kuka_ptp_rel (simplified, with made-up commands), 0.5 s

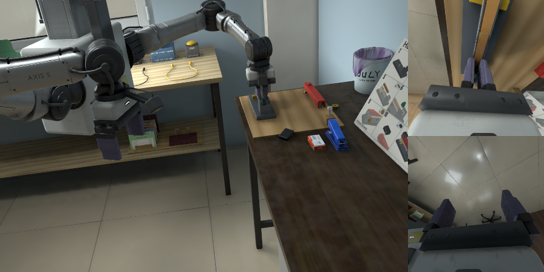R joints -7 114 20 116 117 -89 32, 380 -422 275, 0 0 -100, 0 -100 0, 94. L joints 102 55 -111 107 93 -77 -18, 505 297 72, 1 0 -100, 93 36 1, 11. Torso joints 180. Base. Camera 837 -1093 669, -34 82 -46, 94 32 -12

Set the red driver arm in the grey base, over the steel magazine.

L: PTP_REL {A1 2.20, A2 -0.03, A3 -1.00, A4 -0.06, A5 1.48, A6 -0.46, A7 -0.48}
L: GRIP(17.1)
